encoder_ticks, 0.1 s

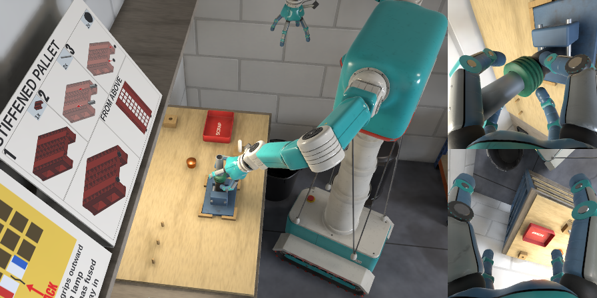R joints 94 34 -62 100 100 -101 -3, 390 -47 360, 0 0 -100, 0 100 0, 126, tips 0 -73 123, 72 0 123, 0 72 123, -72 0 123. L joints -1 106 -42 123 -165 27 -41, 368 531 146, 64 10 -76, -43 -78 -46, 56, tips 0 35 123, 35 0 123, 0 -35 123, -35 0 123. Torso joints 530. Base. Camera -129 1388 1388, 33 -58 -74, -87 -49 0
3113,2432,1343,3188,3186,903,2015,126,0,-73,123,72,0,123,0,72,123,-72,0,123,2042,3255,1567,3444,171,2351,1585,56,0,35,123,35,0,123,0,-35,123,-35,0,123,530,0,0,2048

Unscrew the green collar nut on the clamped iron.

3112,2432,1343,3188,3186,903,2015,126,0,-73,123,72,0,123,0,72,123,-72,0,123,2031,3254,1578,3443,169,2349,1586,56,0,36,123,35,0,123,0,-35,123,-35,0,123,530,0,0,2048
